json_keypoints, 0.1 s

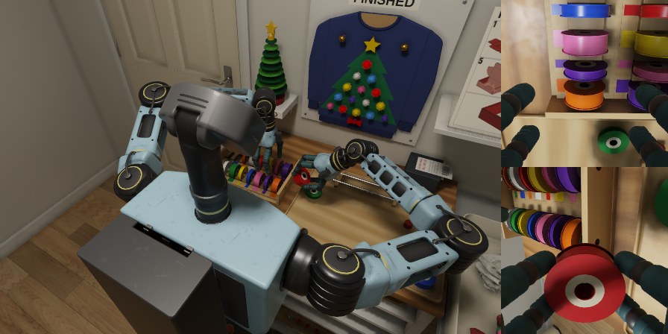R 469 -25 126, -2 71 -71, 1 -71 -71, 41, tips 19 -28 130, 19 29 130, -19 29 131, -19 -29 131. L 465 99 145, 0 -7 -100, 100 3 0, 73, tips 19 45 131, 19 -44 131, -19 -44 132, -19 44 132. Base. Camera -216 -259 802, 63 40 -66, 51 -86 -4
{"right": {"points": [470.9, -110.0, 211.1, 468.2, -3.6, 147.7, 469.1, -47.1, 104.4], "thumb": [19.4, -28.2, 130.1], "index": [18.6, 29.3, 130.4], "middle": [-18.6, 29.3, 130.6], "ring": [-18.6, -29.2, 130.6]}, "left": {"points": [465.3, 107.3, 265.1, 511.5, 100.4, 145.1, 418.7, 97.8, 145.5], "thumb": [18.6, 44.7, 131.3], "index": [18.6, -44.3, 131.4], "middle": [-18.6, -44.4, 131.6], "ring": [-18.6, 44.3, 131.6]}, "base": [0.0, 0.0, 0.000]}

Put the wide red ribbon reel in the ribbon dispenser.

{"right": {"points": [470.9, -109.8, 211.1, 468.3, -8.7, 142.5, 468.9, -41.7, 109.7], "thumb": [19.0, -15.7, 127.4], "index": [18.6, 8.3, 124.6], "middle": [-18.6, 7.3, 123.9], "ring": [-18.6, -7.4, 123.9]}, "left": {"points": [465.7, 63.2, 269.2, 513.1, 38.7, 152.0, 419.6, 36.1, 152.0], "thumb": [18.6, 45.0, 131.3], "index": [18.6, -45.0, 131.4], "middle": [-18.6, -45.0, 131.5], "ring": [-18.6, 45.0, 131.5]}, "base": [-0.1, -0.2, 0.000]}
